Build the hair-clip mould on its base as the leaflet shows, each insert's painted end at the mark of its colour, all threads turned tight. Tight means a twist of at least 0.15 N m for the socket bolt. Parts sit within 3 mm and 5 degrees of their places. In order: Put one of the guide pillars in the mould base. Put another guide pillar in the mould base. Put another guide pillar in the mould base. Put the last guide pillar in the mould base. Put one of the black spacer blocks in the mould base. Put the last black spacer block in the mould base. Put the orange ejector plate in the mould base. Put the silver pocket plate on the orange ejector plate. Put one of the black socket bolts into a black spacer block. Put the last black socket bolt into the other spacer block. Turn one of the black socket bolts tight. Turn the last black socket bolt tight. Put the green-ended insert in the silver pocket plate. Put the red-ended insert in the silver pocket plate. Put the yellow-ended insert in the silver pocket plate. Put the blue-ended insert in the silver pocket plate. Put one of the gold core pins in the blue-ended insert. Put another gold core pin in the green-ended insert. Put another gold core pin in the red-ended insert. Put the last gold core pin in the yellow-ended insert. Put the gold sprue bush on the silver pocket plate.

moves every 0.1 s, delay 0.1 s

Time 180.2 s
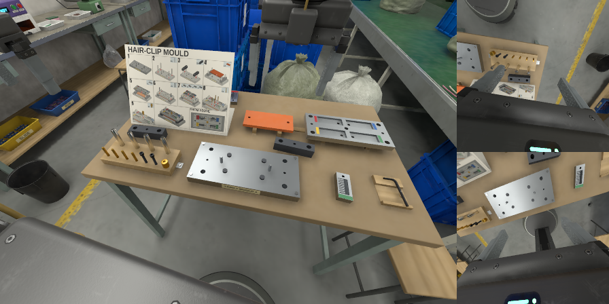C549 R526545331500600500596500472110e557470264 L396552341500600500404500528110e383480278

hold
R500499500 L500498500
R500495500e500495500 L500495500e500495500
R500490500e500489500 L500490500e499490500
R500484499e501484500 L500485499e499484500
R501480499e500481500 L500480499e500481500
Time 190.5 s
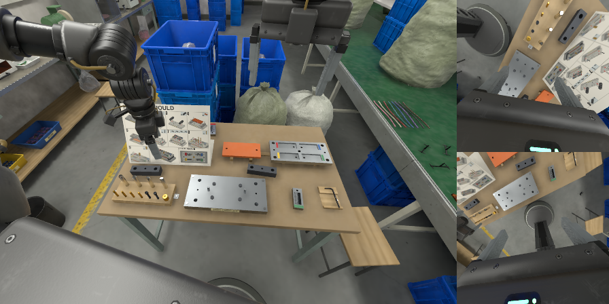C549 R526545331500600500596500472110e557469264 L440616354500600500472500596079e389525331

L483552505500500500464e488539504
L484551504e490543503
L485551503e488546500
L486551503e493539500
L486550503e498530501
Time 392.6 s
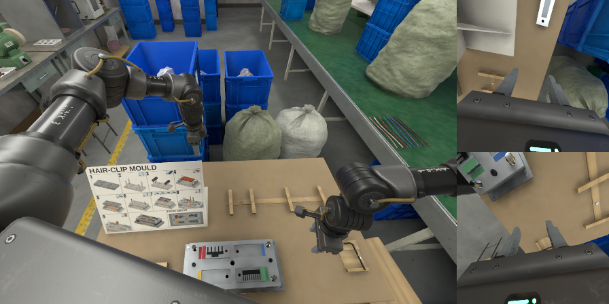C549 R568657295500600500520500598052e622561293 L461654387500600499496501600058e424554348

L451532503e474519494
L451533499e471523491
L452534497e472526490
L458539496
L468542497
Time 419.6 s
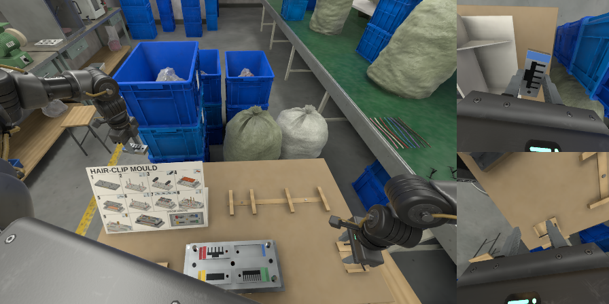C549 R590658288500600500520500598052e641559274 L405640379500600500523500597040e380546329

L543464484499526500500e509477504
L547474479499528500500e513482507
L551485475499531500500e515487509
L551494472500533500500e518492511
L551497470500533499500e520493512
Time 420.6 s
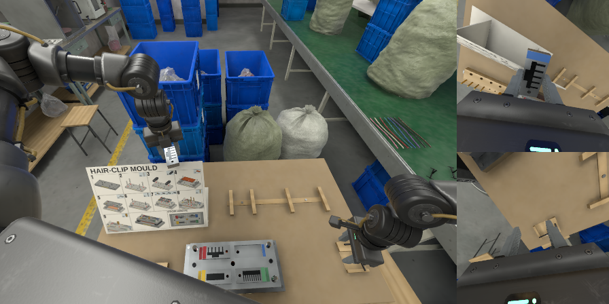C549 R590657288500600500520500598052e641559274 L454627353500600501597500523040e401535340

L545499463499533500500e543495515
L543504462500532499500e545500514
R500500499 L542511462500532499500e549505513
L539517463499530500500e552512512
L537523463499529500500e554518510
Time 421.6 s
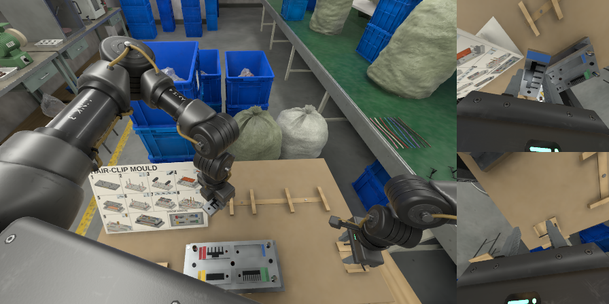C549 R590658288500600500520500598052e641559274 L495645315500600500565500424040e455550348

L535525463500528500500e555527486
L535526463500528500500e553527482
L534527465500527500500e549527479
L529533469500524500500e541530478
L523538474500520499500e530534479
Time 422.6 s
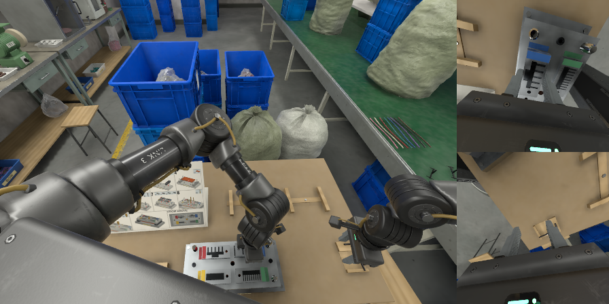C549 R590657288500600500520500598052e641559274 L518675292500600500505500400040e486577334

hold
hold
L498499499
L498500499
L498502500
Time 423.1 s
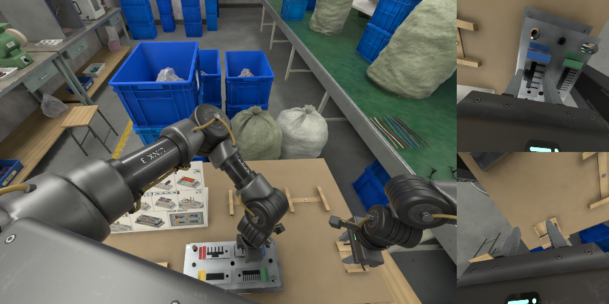C549 R590658288500600500520500598052e641559274 L517675292500600500506500400040e486577334

L499503500
L500504500
L500504499
L500504499
L500502500
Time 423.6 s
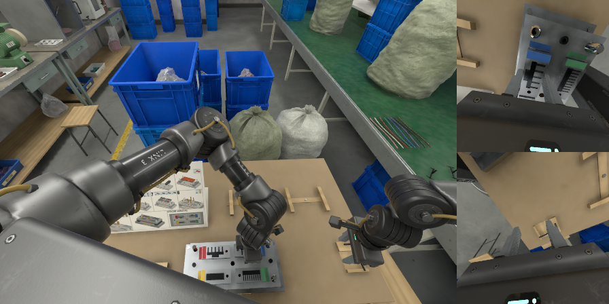C549 R590658288500600500520500598052e641559274 L517678291500600500506500400040e485579334

hold
hold
L500497500
L500495500
hold
L500495500
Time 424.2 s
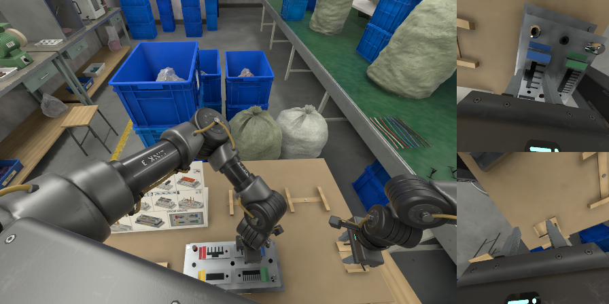C549 R590658288500600500520500598052e641559274 L517678291500600500506500400040e485578334

L499497499
hold
hold
L500499500
L500500499
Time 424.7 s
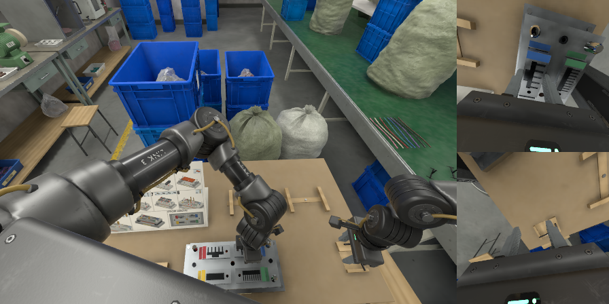C549 R590658288500600500520500598052e641559274 L517677292500600500506500400040e485578334

L500502499
L500503499
L500502500
hold
hold
L500498500
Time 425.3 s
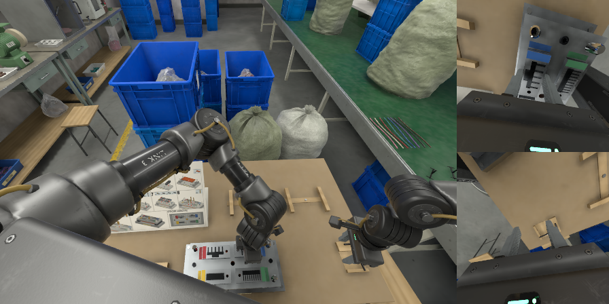C549 R590658288500600500520500598052e641559274 L517678292500600500506500400040e485579334

L500496500
hold
L500495500
hold
hold
hold
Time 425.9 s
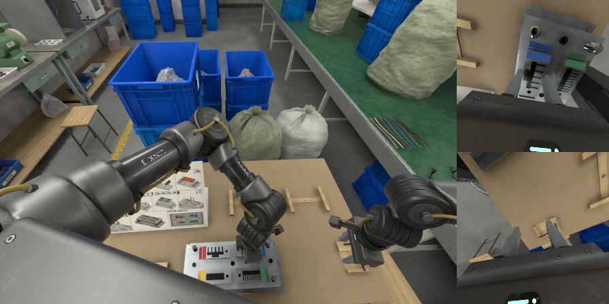C549 R590658288500600500520500598052e641559274 L517677292500600500506500400040e485578334

hold
L500499499
L500500499
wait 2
L499498500
hold
L500499500
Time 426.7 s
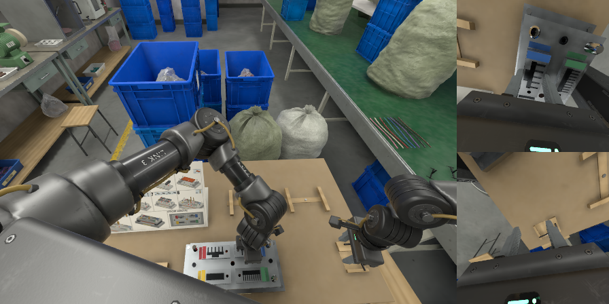C549 R590658288500600500520500598052e641559274 L517678291500600500506500400040e485579334

L500502500
L499504500
hold
hold
hold
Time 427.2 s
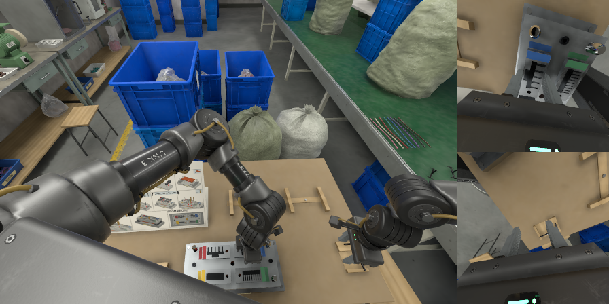C549 R590658288500600500520500598052e641559274 L517679292500600500506500400040e485579334

L499502500
L499505500
L499507500e496510499
L499509500e494515498
L499509500e494514498
L499511500e495513498
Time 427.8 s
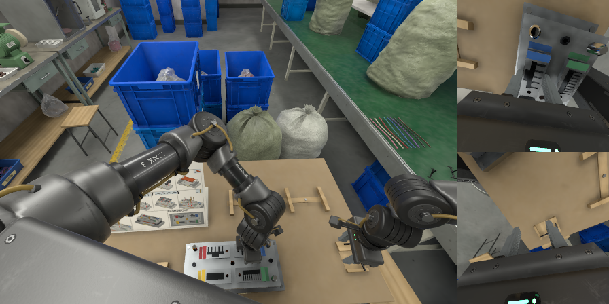C549 R590658288500600500520500598052e641559274 L518680292500600501505501400040e484582334

L499513500
L499514500
L499516500
hold
L501499501500500500500
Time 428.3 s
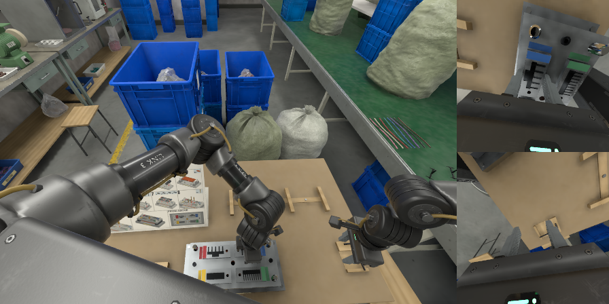C549 R590657288500600500520500598052e642560275 L518680292500600500505500400040e483583334

hold
hold
hold
hold
hold
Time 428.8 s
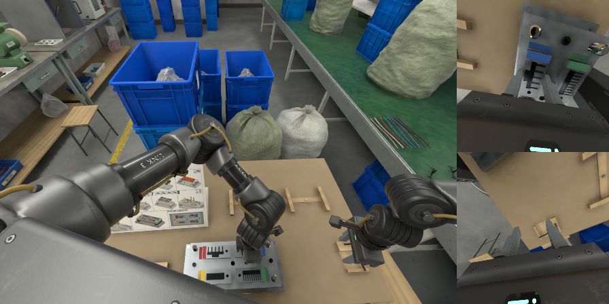C549 R590657288500600500520500598052e642559274 L518680292500600500505500400040e483583334

L501497501
R500501500 L501496501
hold
L501495501
hold
hold
L500498500
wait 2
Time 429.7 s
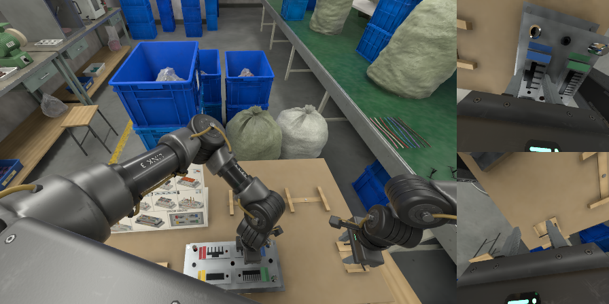C549 R590657288500600500520500598052e641559274 L517680292500600500505500400040e483583333

hold
L500500500500500500512
hold
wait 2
L499493500
L499476501
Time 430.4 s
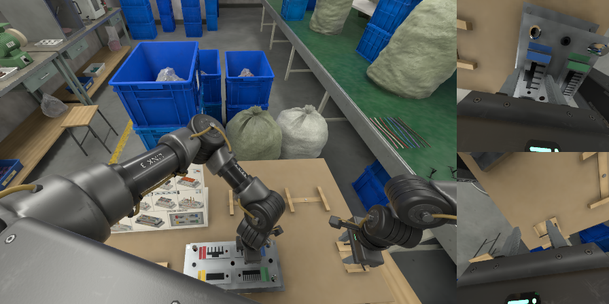C549 R590658288500600500520500598052e641559274 L517680292500600500505500400052e483583334

L492464504
L478467510
L462480516
L453494520
L449503522
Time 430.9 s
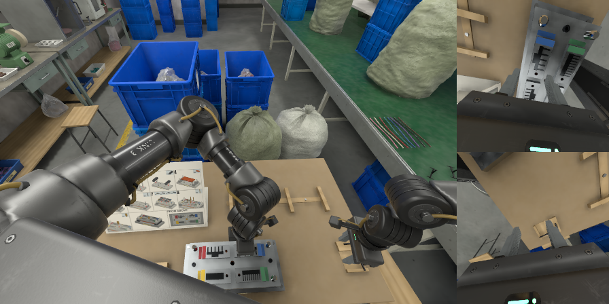C549 R589658288500600500520500598052e641559274 L507666297500600500505500400052e471573342

L449506521
L449506521e441499513
L449506521e438498509
L449506521e434498505
L449506521e431498500
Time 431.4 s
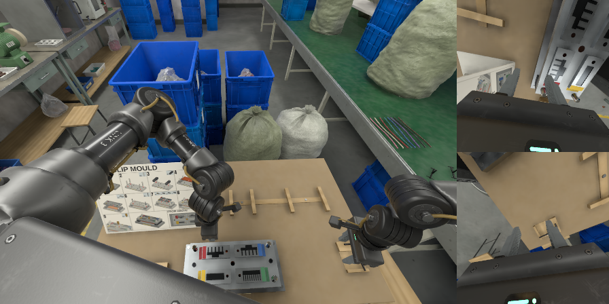C549 R590657288500600500520500598052e641559274 L481669307500600500505500400052e440573348

L451507521e432498495
L455508519e438498491
L465507514e452499490
L482503507e475499494
Le492500498
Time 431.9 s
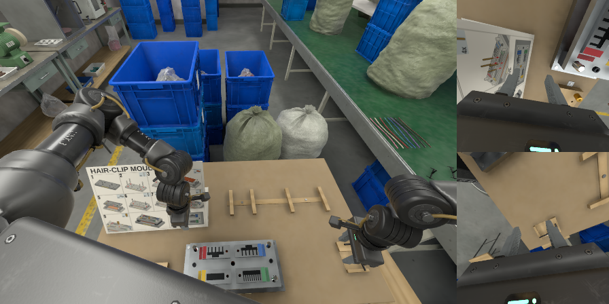C549 R590657288500600500520500598052e642559274 L459673316500600500505500400052e413572344

hold
hold
hold
hold
B494500502
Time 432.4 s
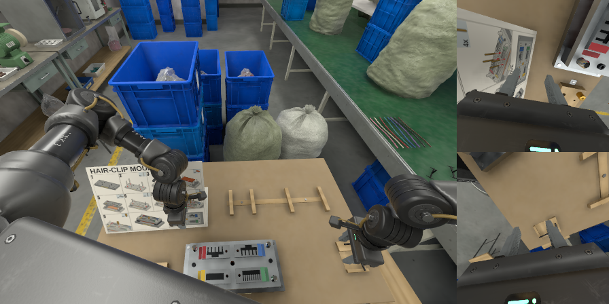C549 R590657288500600500520500598052e641559274 L458673316500600500505500400052e413572344

B483500507
B468500514
B455499523
R497497495 B444498528
B438498529
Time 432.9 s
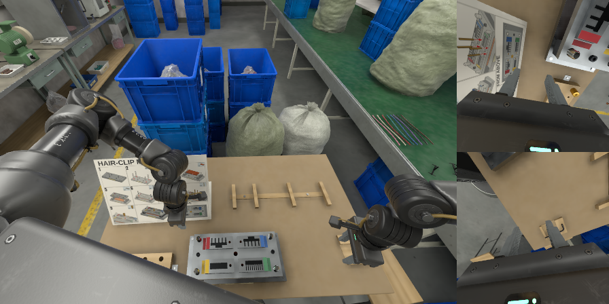C550 R589658287500600500520500598052e639559271 L458673316500600500505500400052e410572339

L498500499 B436497528
B439497527
B444498524
B454498517
R502501501 B466498513
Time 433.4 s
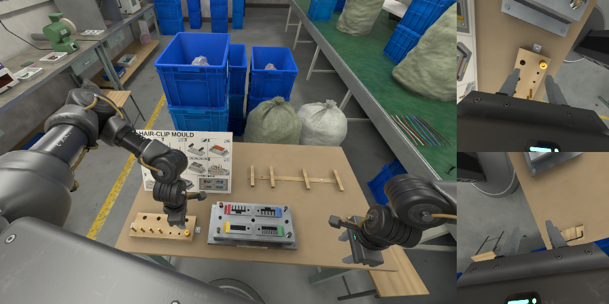C549 R590657288500600500520500598052e641559274 L459673317500600500505500400052e412572342

L501501502 B481499507
hold
hold
hold
hold
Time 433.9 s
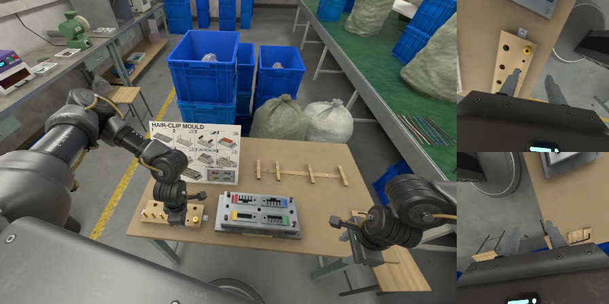C550 R590658287500600500520500598052e641559273 L458673316500600500505500400052e413572343

hold
hold
hold
hold
L501500501
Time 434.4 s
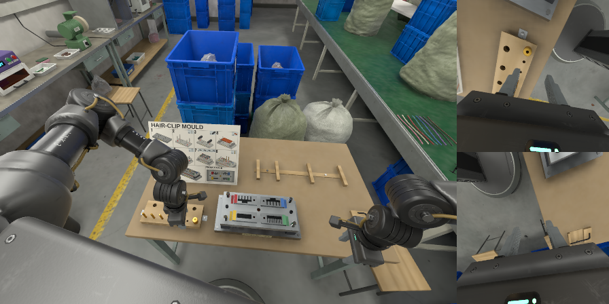C549 R590657288500600500520500598052e642559274 L459673317500600500505500400052e413572344

hold
L497500500500500500474 B500500500
L483500505
L467500512
L456502517e443495477
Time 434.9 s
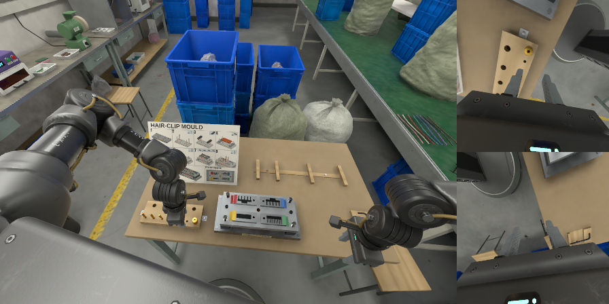C549 R590658288500600500520500598052e641559274 L454673318500600500505500400027e404571341

L454507517e443501471
L467517512
L484523505
L497517502
L501506501
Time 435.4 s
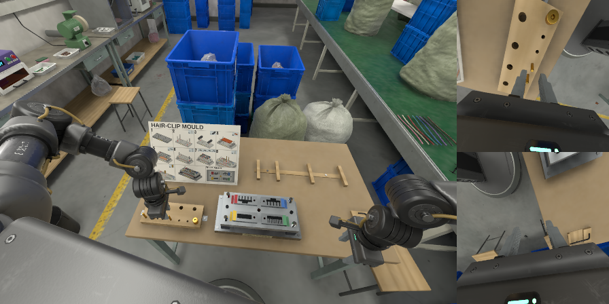C549 R590657288500600500520500598052e642559274 L439680324500600500505500400026e390574332

hold
hold
hold
hold
L500508500
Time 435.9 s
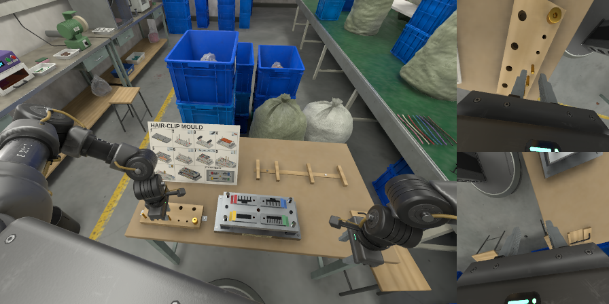C549 R590657288500600500520500598052e642559274 L439681324500600500505500400026e389574332

L500516500
L499518500
L499513500
L500507500
hold
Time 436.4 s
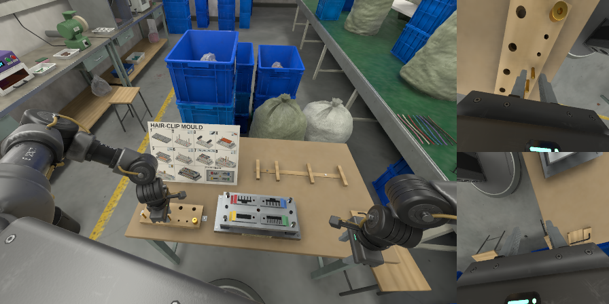C549 R590657288500600500520500598052e641559274 L438687324500600500505500400026e390579331

hold
hold
L500500500
L500500500500500500474
hold
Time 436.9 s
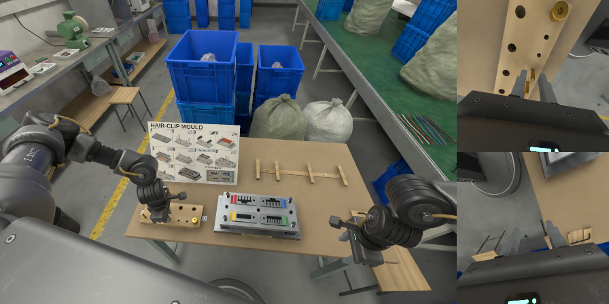C549 R590658288500600500520500598052e641559274 L438687324500600500505500400026e390579331

L500500500
hold
hold
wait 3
L500494500
L500488500
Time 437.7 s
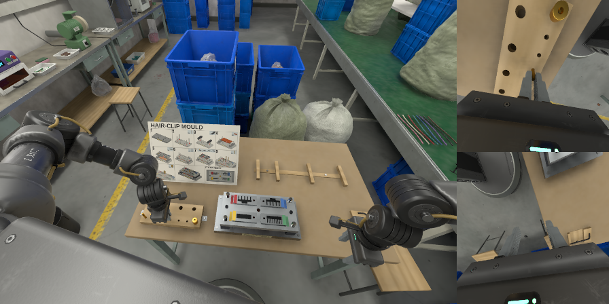C549 R590657288500600500520500598052e641559274 L438687324500600500505500400007e390578331

L500483500
L500479499
L502471500
L507464501e502476508
L521465503
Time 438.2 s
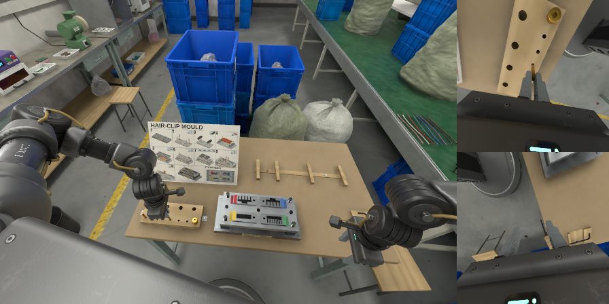C549 R590657288500600500520500598052e642559274 L439676324500600500505500400007e388570333

L537471505
L549481506
L553488507
L554491508
L553490507e556493517
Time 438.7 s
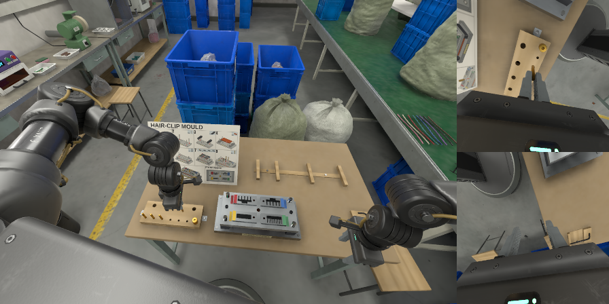C549 R590657288500600500520500598052e641559274 L460664327500600500505500400007e412566345

L552490507e554492513
L553490507e553493509
L554490507e551493506
L554491507
L554491507
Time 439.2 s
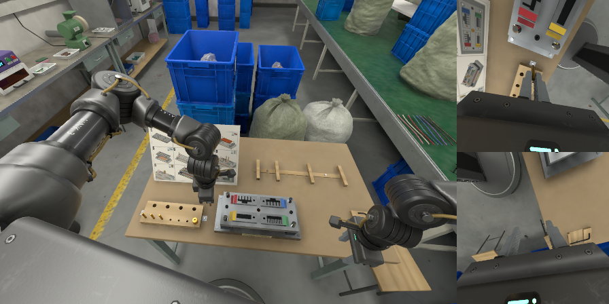C549 R590657288500600500520500598052e641559274 L488659331500600500505500400007e440562349

L553490507501500499500
L553490507
L553490507
L554490507
L553492507
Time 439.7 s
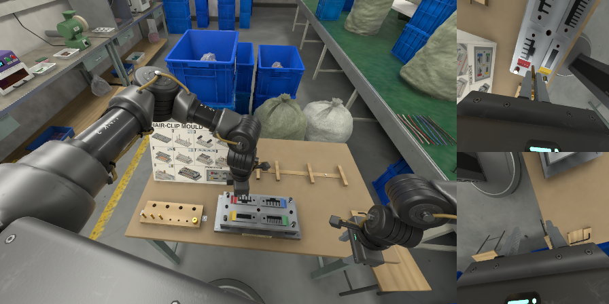C549 R590657288500600500520500598052e641559274 L515654335500600500505500400007e464559346

L550501507
L545511506
L528521504
L511525502
L500518501
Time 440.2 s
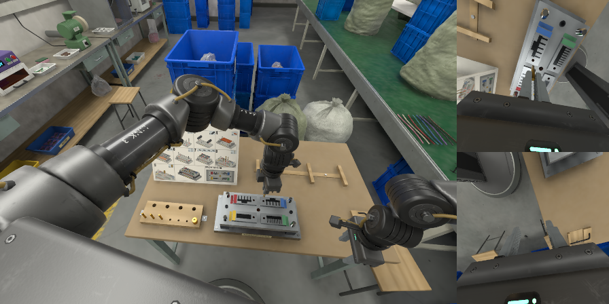C549 R590657288500600500520500598052e641559274 L536659338500600500505500400007e481564339

hold
hold
hold
hold
L501501499
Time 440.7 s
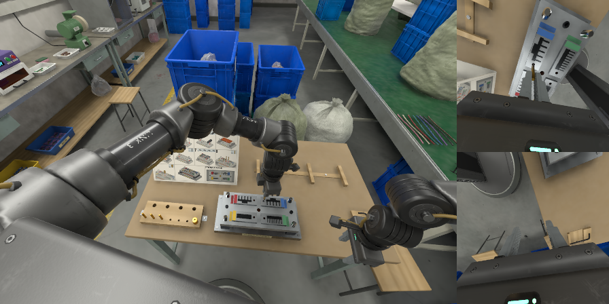C549 R590657288500600500520500598052e641559274 L536662338501600500505500400007e481566339

L501502499
L501503499
L500504500
L500506500
L500506500
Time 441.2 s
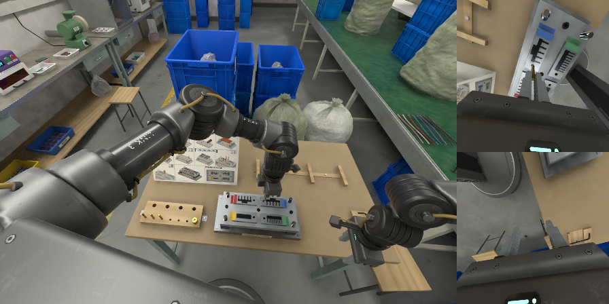C549 R590657288500600500520500598052e641559274 L537663338500600500505500400007e482567339

L500506500
L499505500
L499505500
L500500500
hold
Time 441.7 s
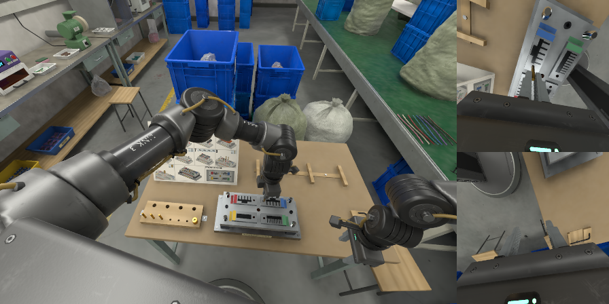C549 R590657288500600500520500598052e642559274 L537665338501600501505501400007e482568339

hold
hold
hold
hold
hold
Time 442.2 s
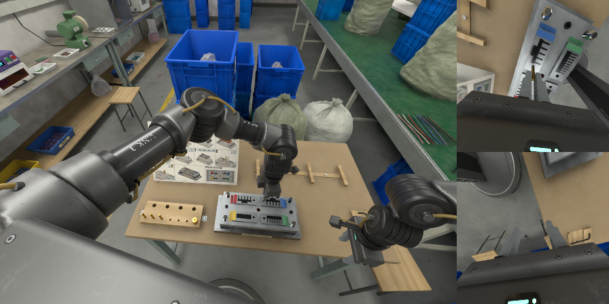C549 R590657288500600500520500598052e641559274 L537665338500600500505500400007e482568338

L499497500
L499495500
L499496499
L498498499
hold
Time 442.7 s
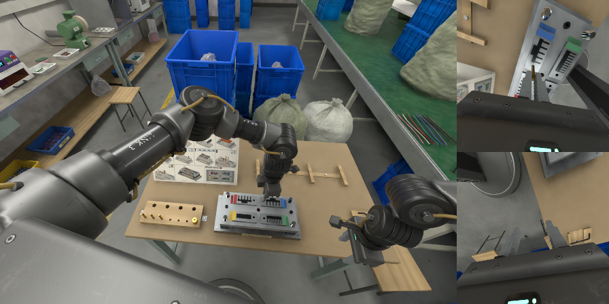C549 R590657288500600500520500598052e641559274 L536664337501600500505500400007e482567339

L498499500
hold
hold
L500500500
L501501500
L501502500
